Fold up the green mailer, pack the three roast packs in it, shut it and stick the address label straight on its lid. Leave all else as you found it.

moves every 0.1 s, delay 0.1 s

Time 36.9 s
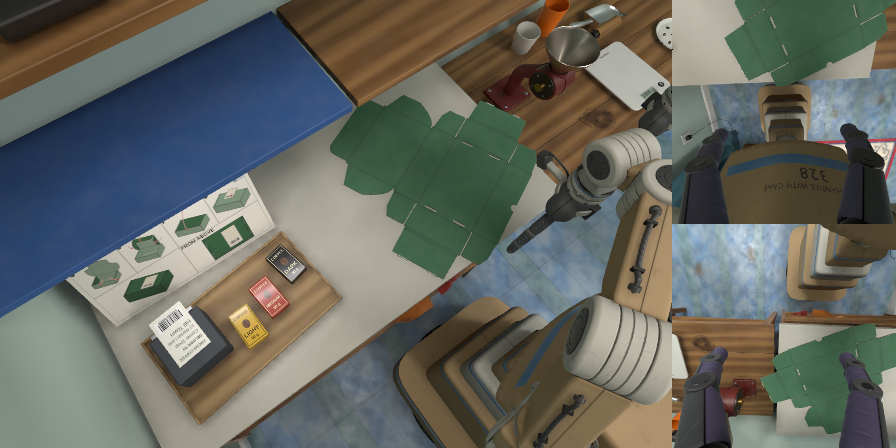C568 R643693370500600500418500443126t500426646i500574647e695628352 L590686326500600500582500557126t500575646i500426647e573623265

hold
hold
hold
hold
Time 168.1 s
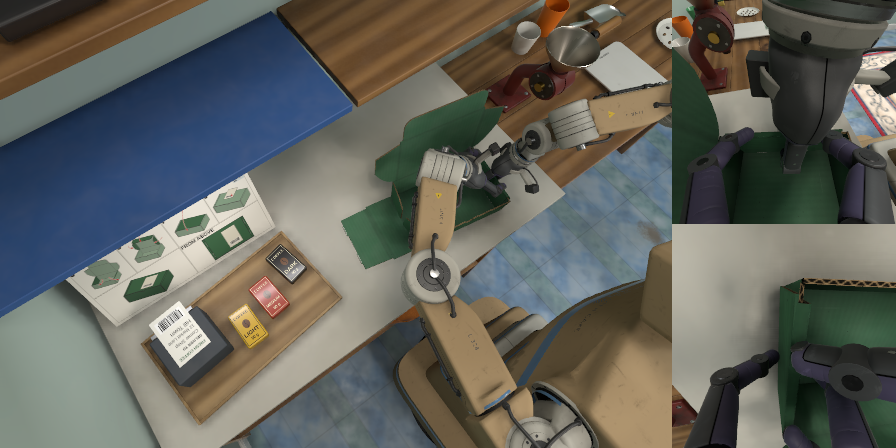C568 R592748380481598507410486458011t500486645i500514647e656664377 L590734380569565532542500409070t500543646i500457646e537686301

Rt500501500
Lt500501501
L498512497
hold
R501499500i500498499 Li500499501
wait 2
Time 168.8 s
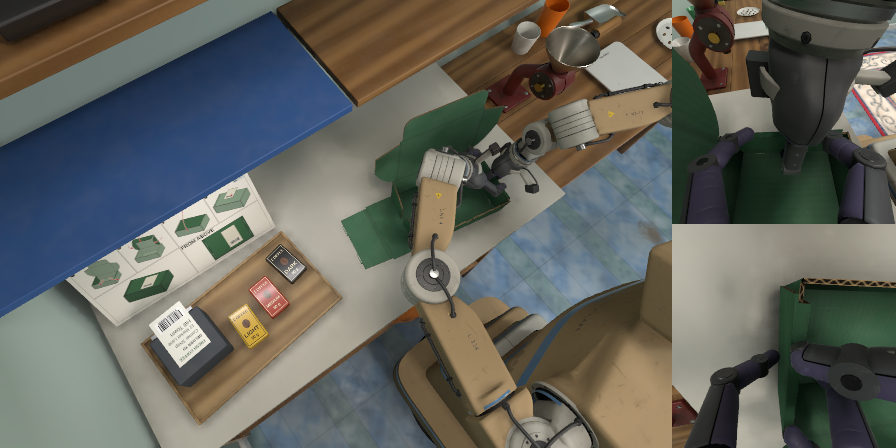C568 R592748380481598507410486458012t500487645i500515647e656664377 L590734380569565532542500409070t500543646i500457646e537686301

R500499499
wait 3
R501499500
Ri500497500 Lt500502501
hold
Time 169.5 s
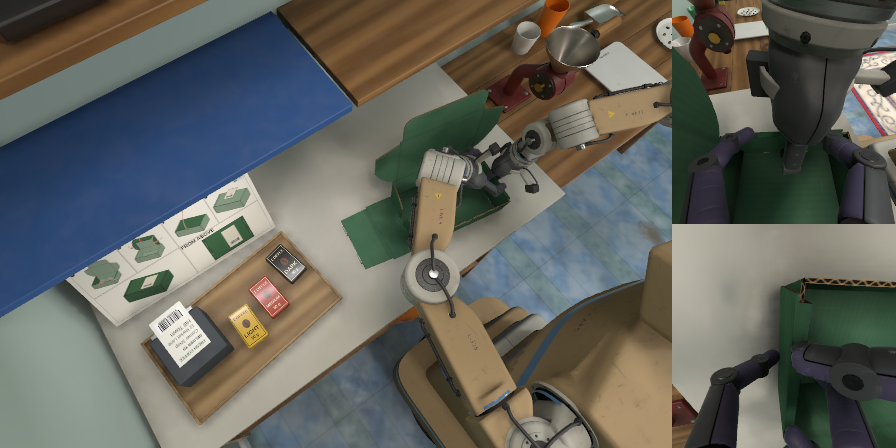C568 R592748380482598507410486458011t500487645i500515647e656664377 L590734380569565532542500409070t500543646i500457647e537686301

Ri500497499
hold
Lt500502500
L499512497
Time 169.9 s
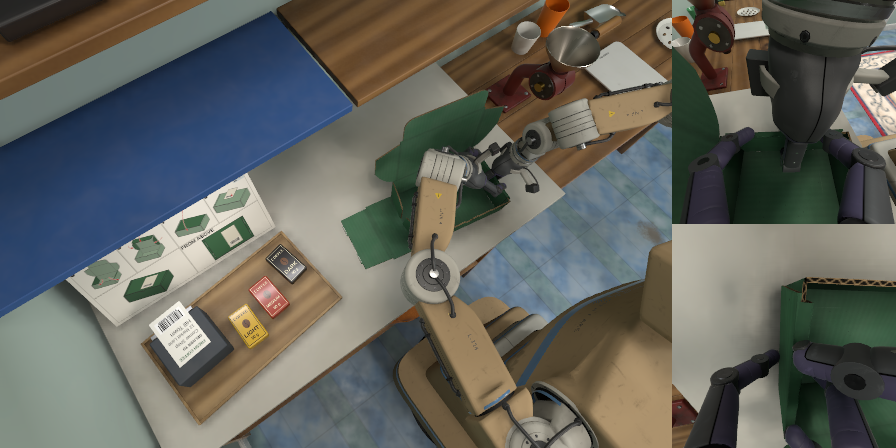C568 R592748381482598507410486458010t500487645i500514647e656664377 L590734380569565532542500409069t500543647i500457647e537686301

hold
hold
R501499499 Li500498500
hold
Lt500501500
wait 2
R501499500
hold
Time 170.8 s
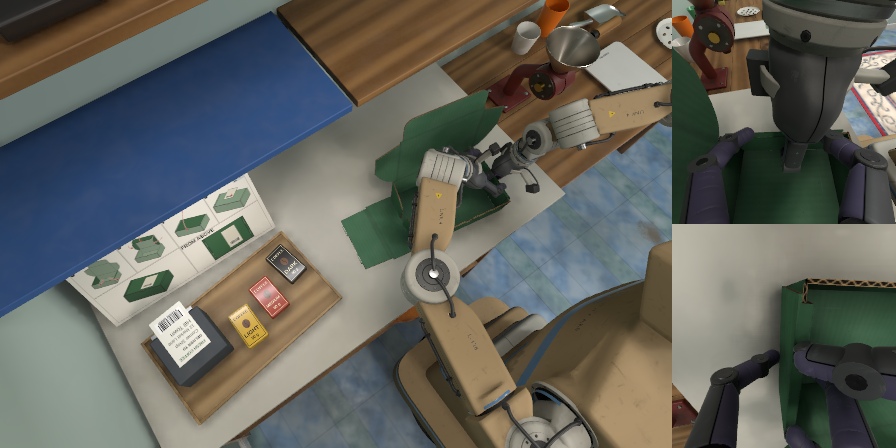C568 R592748381482598507410486458010t500487645i500514647e657664377 L590734380569565532542500409070t500543646i500457646e537686301

Li500498501
hold
hold
Lt500502501
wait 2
Li500498501
hold
R501499500i500498500
Lt500501501
hold
Ri500498499
hold
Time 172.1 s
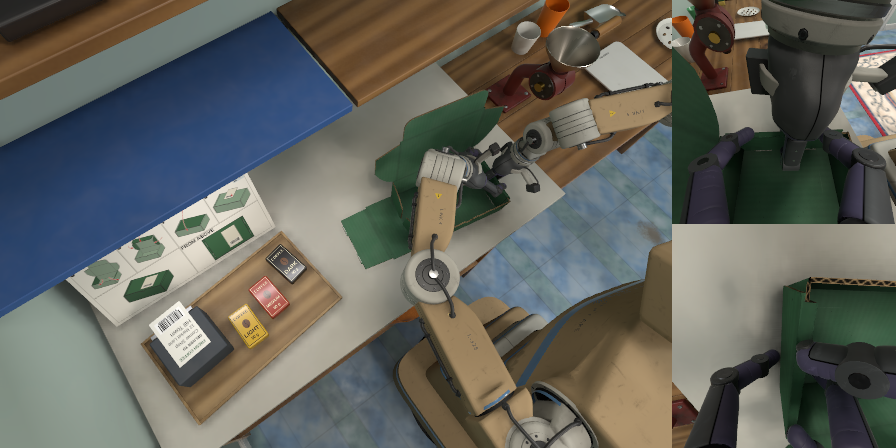C568 R592748381482598507410486458011t500487645i500515647e657664377 L590734380569565532542500409070t500543646i500457647e537686301

hold
L499508498
L500505498t500502500
Ri500497499 L500503498
L500501498
L499500497t500501500
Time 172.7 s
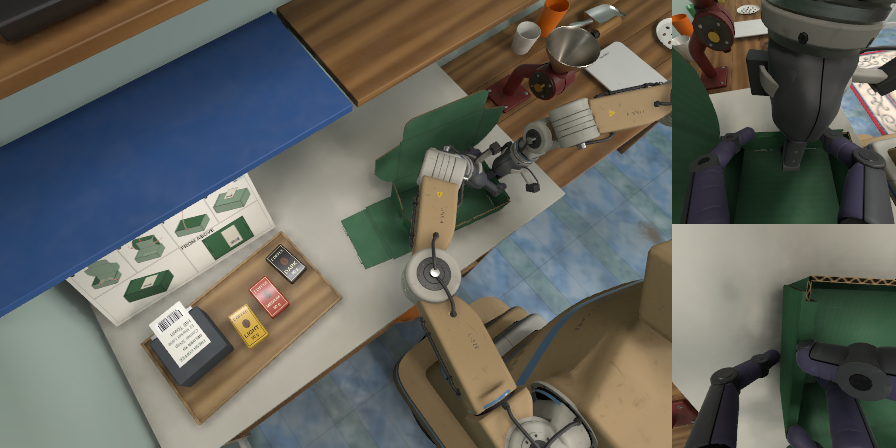C568 R592748381482598507410486458011t500487645i500515647e657664377 L590734380568566532542500409070t500544646i500458647e537685301

L498499496
Li500497500
L497499496
Lt500498499i500503499
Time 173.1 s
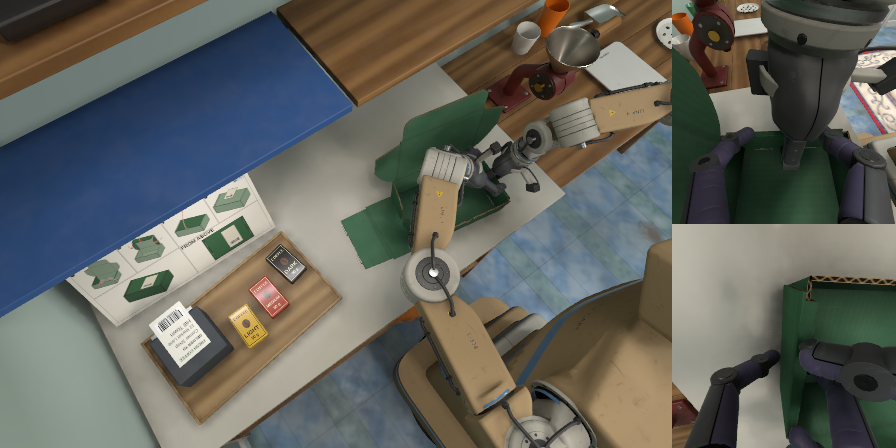C568 R592748381481598507410486458011t500487645i500515647e657664377 L589734380568566532542500409071t500544646i500457647e537685301

Lt500493499i500511499
Lt500488498i500519497
Ri500496499 Lt500488499
Lt500495500i500506499
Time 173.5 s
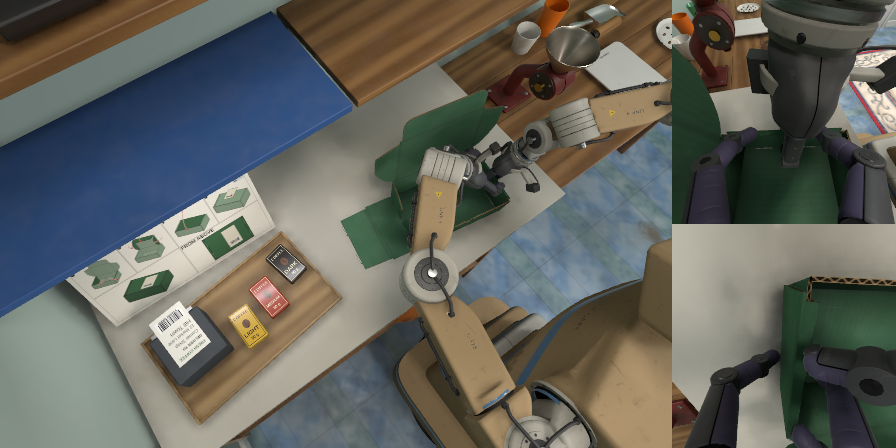C568 R592748381481598507410486458011t500487645i500515647e657664377 L589734379568566532542500409058t500539645i500464646e537685300

Lt500509501i500486502
hold
Rt500501499 Li500488501
hold
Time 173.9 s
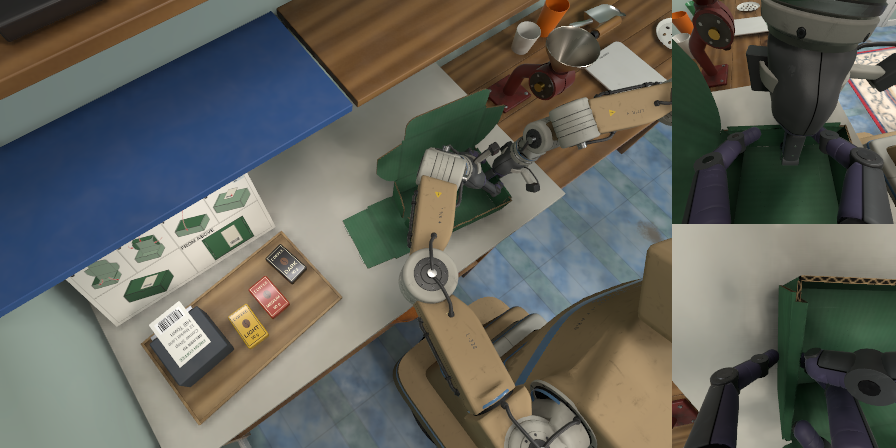C568 R592748381482598507410486458011t500486646i500514647e657664377 L589734379568566532542500409062t500541646i500462647e536685300

L499499497
Ri500498499
hold
Rt500502499
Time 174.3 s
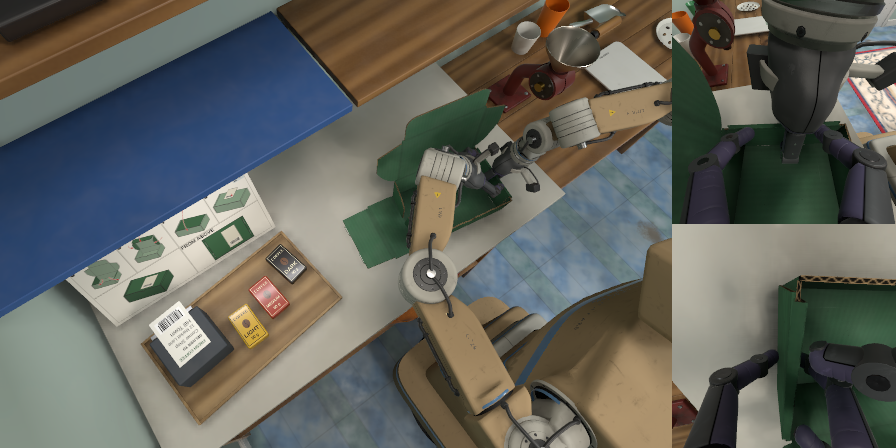C568 R592748381482598507410486458011t500486645i500513647e657664377 L588734379568566532542500409069t500543646i500457647e536685300

L501499498
Rt500507497i500486494 L501498498
Rt500516493i500473486 L501496498
Rt500523488i500464478 L501496498
Ri500468480
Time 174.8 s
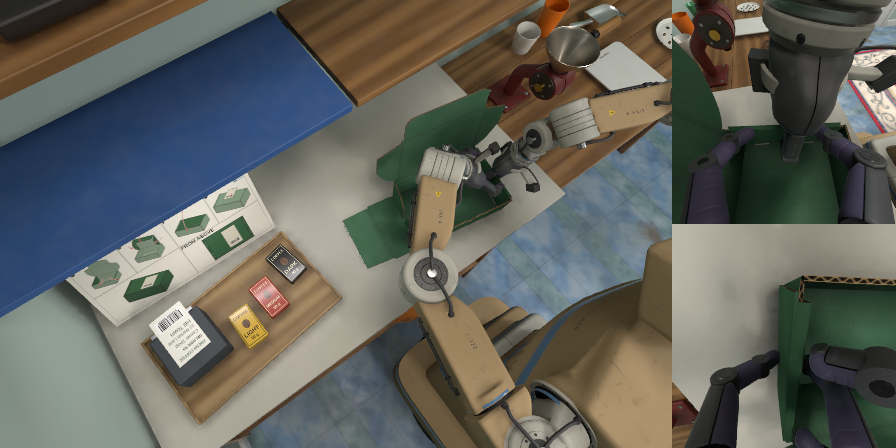C568 R592748381482598507410486458003t500489644i500509645e657664377 L588733379568566532542500409069t500543646i500457647e536685300

Rt500522488i500468480
hold
hold
Rt500516492i500474486 L503498499500501500500
Rt500512495i500480490 L505498500
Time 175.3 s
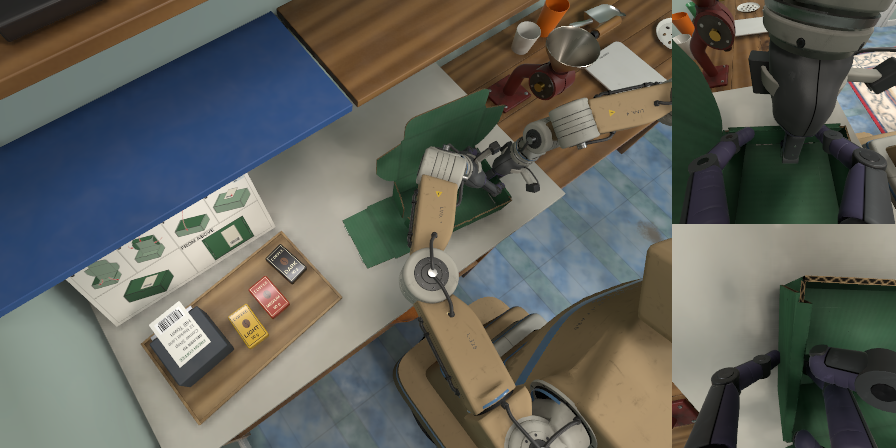C568 R592748381482598507410486458003t500490644i500509645e657664377 L589733379568566532542500409069t500543646i500457647e536685300

Rt500509497i500484493 L504500500
Rt500507497i500487494 L502502498
Rt500506498i500489496 L500503497
Rt500505498i500491496 L499504497
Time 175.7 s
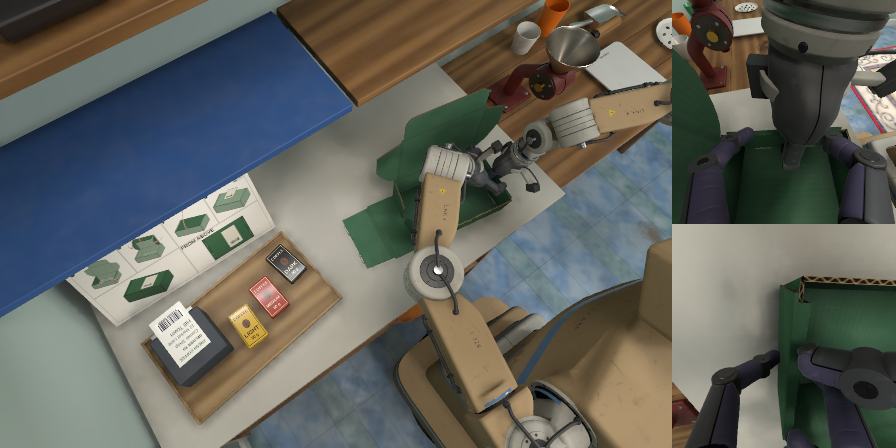C568 R592748381482598507410486458004t500489645i500510646e657664377 L590734380568566531542500409069t500543646i500457647e538684301

Rt500504498i500492497
Rt500504498i500493497
L499503497
Ri500494498
Rt500504499
hold
Lt500501501i500499501
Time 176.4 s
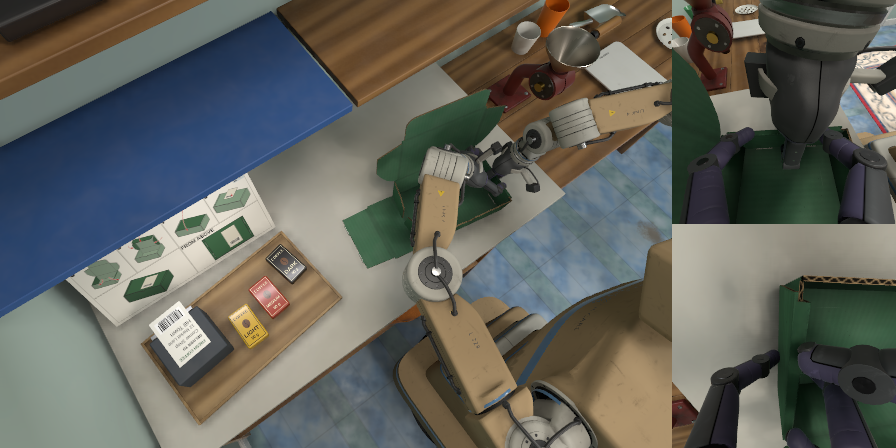C568 R592748381482598507410486458005t500488645i500510646e657664377 L590734380568566531541501409069t500543646i500457646e538685301

L498504497
L498505497e499499499
L497506496t500501500e498501500
L497507496
L497507497498499501500
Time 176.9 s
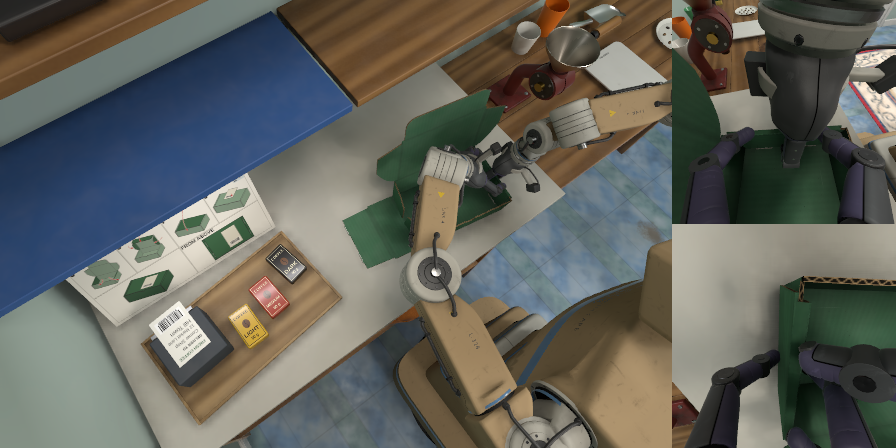C568 R592748381481598507410486458006t500488645i500510646e657664377 L590734380569565532541501409069t500543646i500457647e537685301

hold
L497507496
hold
hold
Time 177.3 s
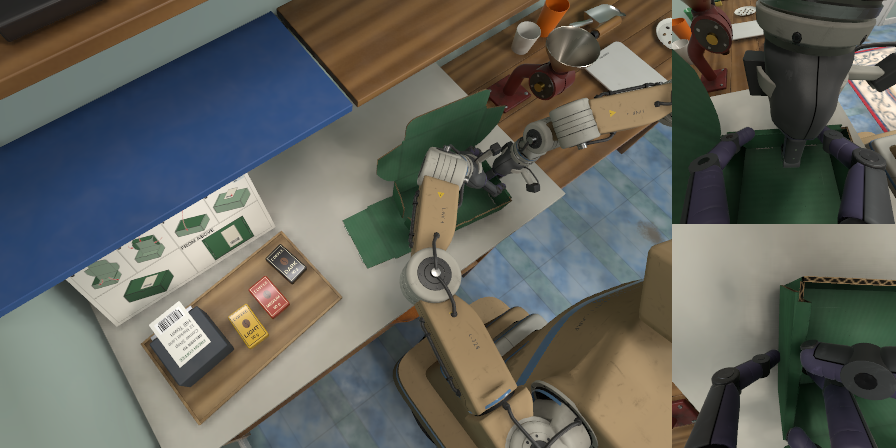C568 R592748381482598507410486458006t500488645i500511646e657664377 L590734380569565532540502408070t500544646i500457647e537685301

L497508497
Rt500503499i500495498 L497509497i500499500
Rt500502499 Li500498500
Ri500496499 L497510496
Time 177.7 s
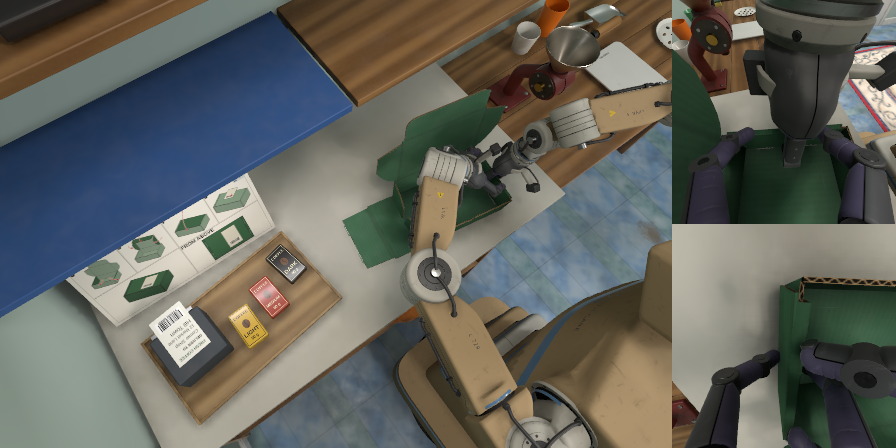C568 R592748381482598507410486458006t500488645i500511646e657664377 L590734380569565532540502408070t500544646i500457647e537685301

Ri500497499
Rt500502500
hold
Rt500501500
Ri500497499 Lt500501500
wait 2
L498510497
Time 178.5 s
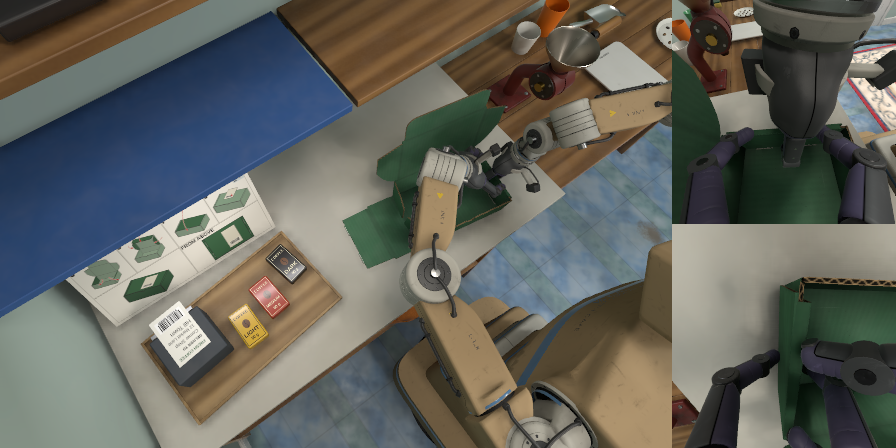C568 R592748381482598507410486458007t500488646i500511647e657664377 L590734380569565532540503408070t500544646i500457646e537685301

hold
L499510497i500499501
L499510498
hold
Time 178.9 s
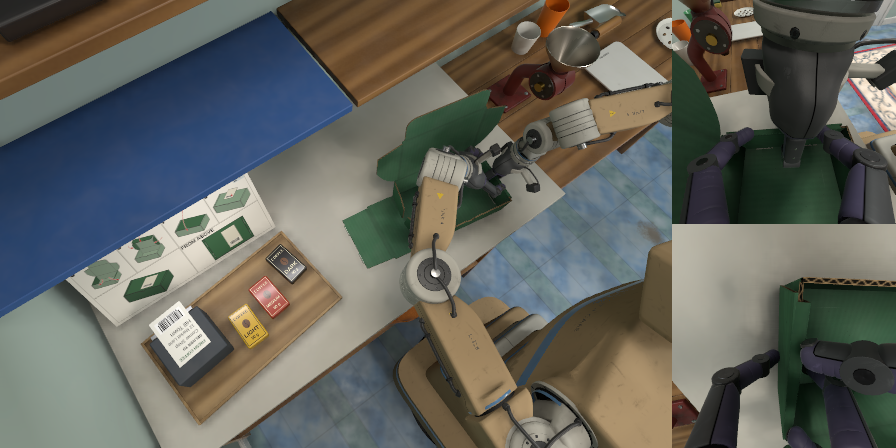C568 R592748381482598507410486458007t500488646i500511647e657664377 L590734380569565532540503408070t500544646i500457646e537685301

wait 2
Rt500501500i500499500
Rt500501500i500501500 Lt500499500
Rt500498500i500502500 Li500498501
Rt500497500i500502500
hold
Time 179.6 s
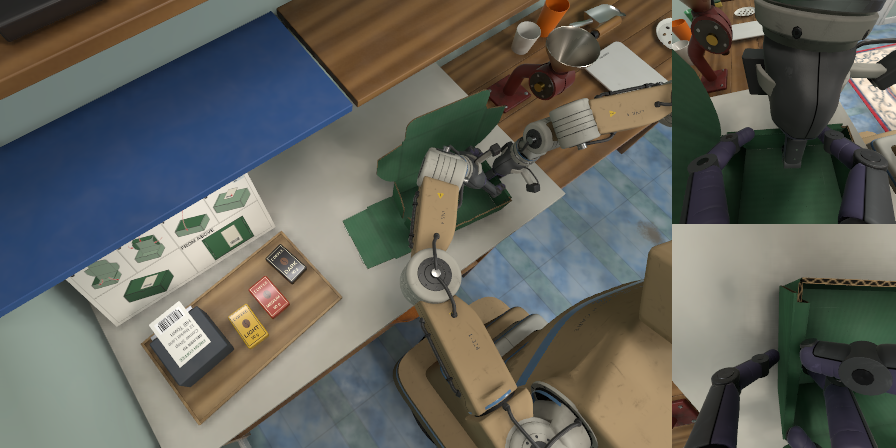C568 R592748381482598507410486458012t500485646i500513647e657664377 L589734380569565532540503408070t500544646i500457646e537685301

Rt500499500i500502500
hold
hold
Lt500498501i500497502
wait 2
L500511497i500497501
L500512497t500498500
L500513498
L501513498
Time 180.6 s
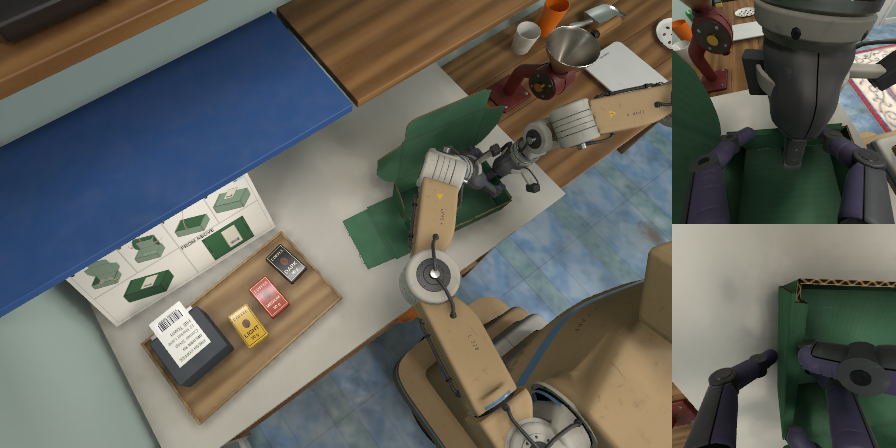C568 R592748381482598507410486458013t500485646i500515647e657664377 L589734380569565532540503408070t500544646i500457647e537685301

Li500497501
hold
L500513497
hold
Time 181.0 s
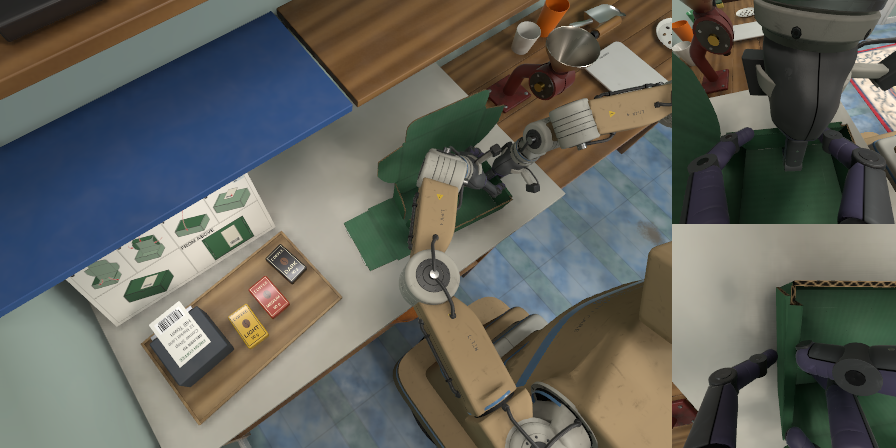C568 R592748381482598507410486458013t500485646i500515647e657664377 L590734380568565533540504409069t500543646i500457646e537686300

hold
hold
hold
R501494500499498502500t500496500i500504499 L500511497t500500499
R501489500498496503500t500495500 L501509497
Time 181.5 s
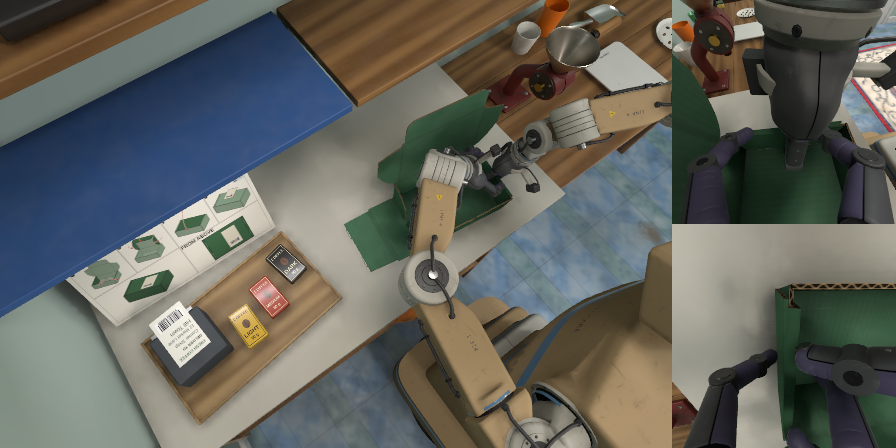C568 R592747381480598506411485457015t500484646i500515647e658664378 L589734380568565533541504409069t500542646i500457646e536686300

R501479500i500504500 L501507497
R501470500t500499500 L501506496t500501500
R501468499 L500506496
R502473499500500500500
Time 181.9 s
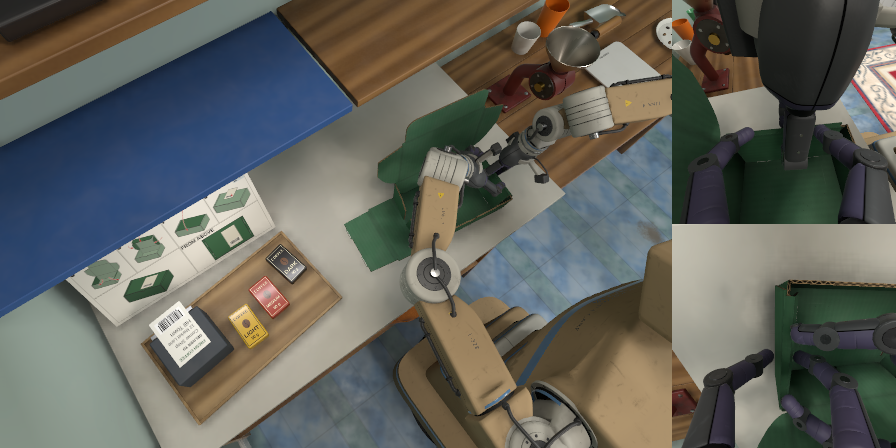C568 R592738381478598505412483455022t500480646i500519647e660660377 L590734380568566533541503409069t500542645i500457647e537685301

R505482501 Lt500501501
R508490503
R507497503 Lt500502501
R505501502
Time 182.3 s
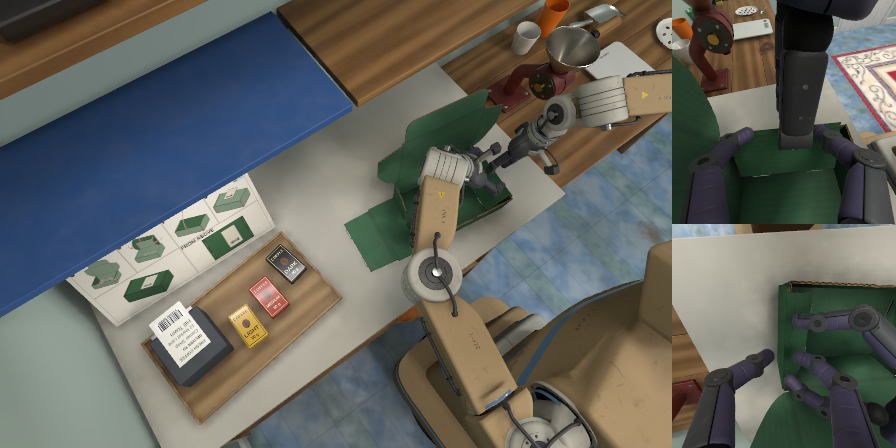C568 R595732383478598505412483455022t500481646i500519647e664656376 L590734380568566532540502409069t500542646i500456647e537685301

R503501500
Lt500503500
Li500499500
R500499499
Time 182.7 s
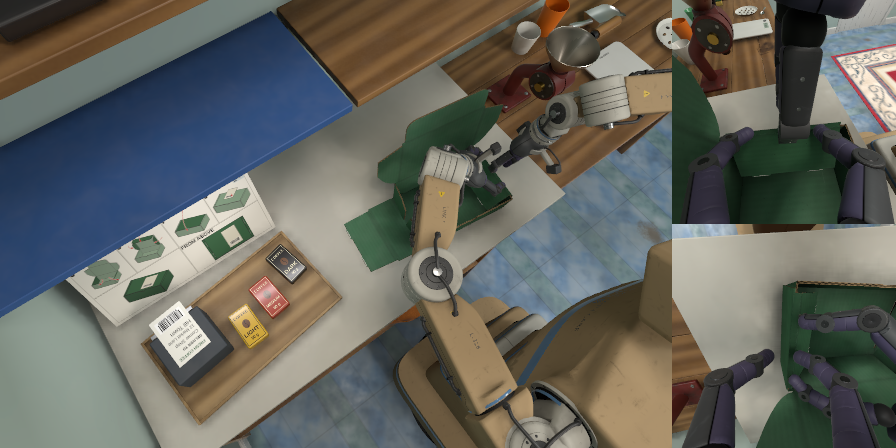C568 R596732383479598505412483455022t500481646i500519647e664657377 L590734380568566532540502409070t500543646i500456647e538685301

R499499499499500501500t500494500i500506500
R491497496496500507500t500489500i500511500
R484495494494499513500
R487501495494499513500 Lt500502500
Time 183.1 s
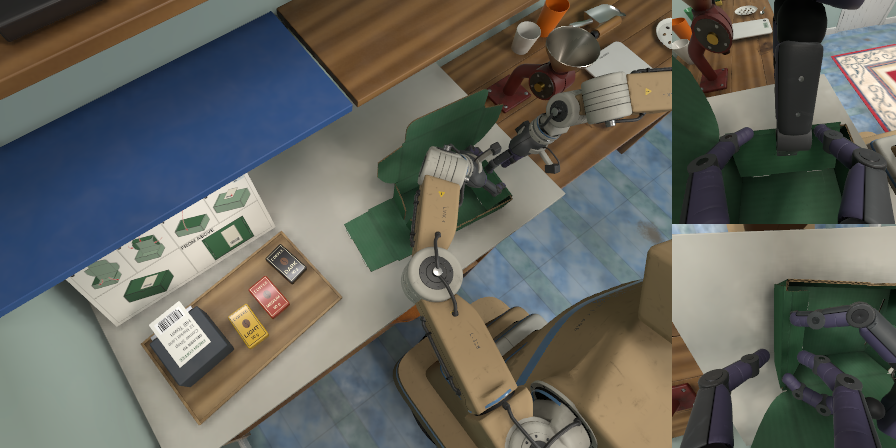C568 R593732382472596501414475456036t500473646i500525647e666658378 L590734380568566532540502408071t500543646i500456647e538685301

R493509496495500510500 Li500500501
R497514497
R499517498e499508503
R498519498503500495500e485503498 Li500500501
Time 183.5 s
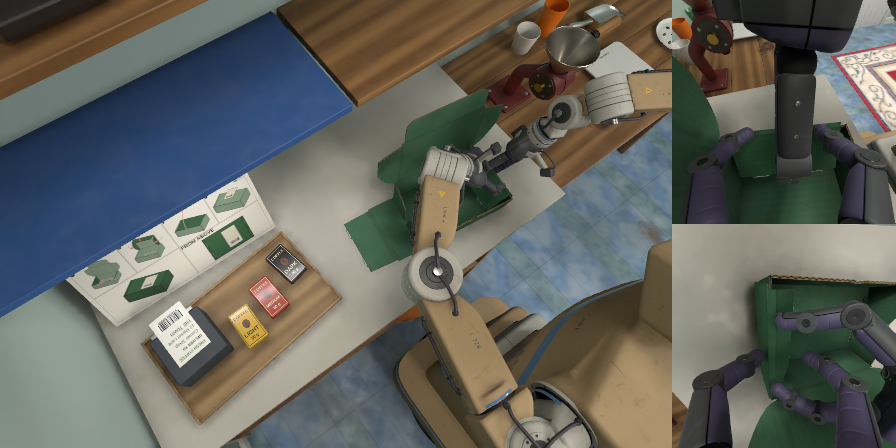C568 R590736381461592495418463457043t500470646i500530647e671664382 L590734380568566532540502409071t500544646i500456647e538685301

R498519497505500491500e474501494
R498511498504500493500
Li500501500
hold
